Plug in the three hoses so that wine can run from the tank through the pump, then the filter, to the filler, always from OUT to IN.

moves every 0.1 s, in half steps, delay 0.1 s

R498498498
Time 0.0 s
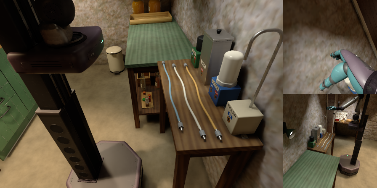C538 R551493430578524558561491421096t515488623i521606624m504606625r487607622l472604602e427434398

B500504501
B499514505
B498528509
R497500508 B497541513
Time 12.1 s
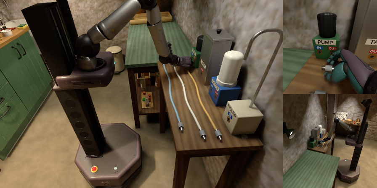C538 R567642511523575562597480488034t515522624i524571625m506571625r490540566l479539560e503529462

Rt500505500i500495500m500495500
Rt500504500i500495500m500496500
Rt500504500i500495500m500496500
Ri500495500m500495500
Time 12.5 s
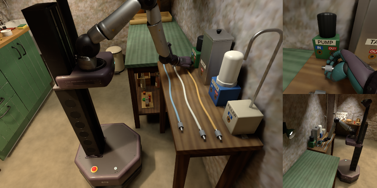C538 R567642511523575562597480488022t515528624i524565625m506566625r490540566l479539560e503529462

Rt500504500i500495500m500495500
Rt500499500i500495500m500501500
Ri500495500
Ri499494500
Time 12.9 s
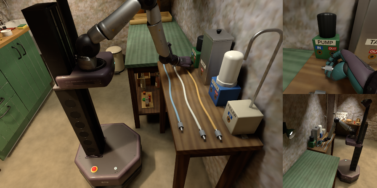C538 R567642511523575562597480488018t515529625i524559626m506565626r490540566l479539560e502529462

Rt500504499i499498499m500497499
Rt501511497i499496498m500494498r500500498l500500498
R496498499t501514497i499496498m500493498r500500497l501500497
R494490499500508500500t501513497i499494498r500500497
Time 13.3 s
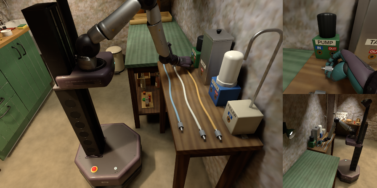C538 R567642511523575562597480488015t515530624i524557625m507563625r490540565l479539559e502529462

R490480498502520502500t501514496i498492497m499493497r500500497l501501497
R487474502501532504500t501516495i498491497m499491497r500500497
R487472506501540504500i498492497m499491496r500500497l500500498
R486474508501546506500t502517495m500490496r500500497l500500498
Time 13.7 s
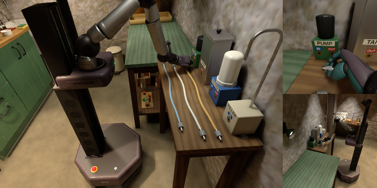C538 R566640511528575560596482477013t515531624i524555625m506563625r490540561l479540555e499525468

R486476510503548507500t502519494i498492497m500489496l500500498
R486480512503548507500t503522492i498491496m500488494r500501497l500501498
R485482514503548505500t504524491i498490496m499486494l500501498
R487484516503550505500t502515493i499493497m499493497
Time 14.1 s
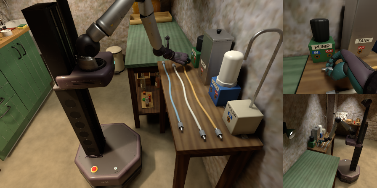C538 R564636512540575552587486454000t515543621i522551623m506554621r490540558l479540553e491521480

R487486518503550505500t502513495m500497500r499501499l500501499
R488490520505550505500t500494504i501500502m501503505r500500509l500498508
R488492520505550505500t500494504m501502504
R488494520505550505500t500497503i500499501m500500503
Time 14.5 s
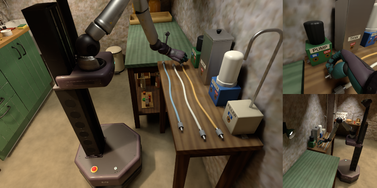C538 R563634515551575541572489432000t515542622i524552625m506554624r490540562l479539556e485521489

R488496518505542505500t500502501i500498500m500496500
Rt500502499m500499499
R495500505502514502500t501512496i498493498m500494497r500500498l501501498
Rt503521491i497489495m499490495r500500497
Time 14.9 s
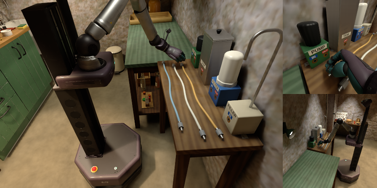C538 R562634517557576532557492418000t515541624i524551626m506552625r491541566l478539560e484522493

R498498500t503523490i497488495m499489495l501500497
Rt502514495i498493497m499494497r499500497l501500497
Rt501504498i499498499m499499499r499500497
R499498496500496500500t500500499i499500499m499501500
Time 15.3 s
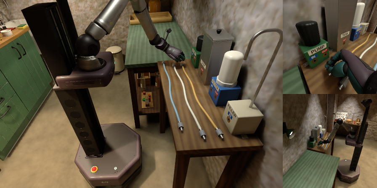C538 R562634518557576531555492417000t515544623i524549625m506550624r490541562l479539556e484523493

R499496486498484498500t500493500i501506501m500507501r500500501l500500501
R499494473496470497500t500484501i502515501m500516501r500500502l500500503
R498492467496460497500t500480501i500520501m500519501
R496494467496456497500i500516500r500500502
